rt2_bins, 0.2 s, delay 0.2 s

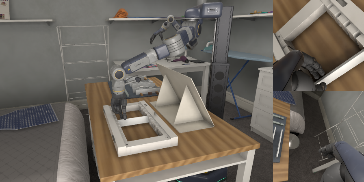R 399 -379 328, 0 0 -100, 100 0 0, 96, tips 15 -12 123, 21 106 124, 4 106 125, -13 107 122, -28 104 102. L 370 623 41, -29 43 -86, -45 73 52, 14, tips 16 -32 124, 24 -61 125, 6 -61 125, -10 -40 62, -22 -40 56. Base. Camera 32 1495 490, 28 -91 -31, -96 -29 -2

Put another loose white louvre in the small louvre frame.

0 128 128 128 128 128 128 0 128 128 128 128 128 128 128 128 128 128 128 128 128 128 128 144 107 157 121 124 128 219 127 128 128 128 128 128 128 128 128 128 128 129 128 128 128 128 128 128
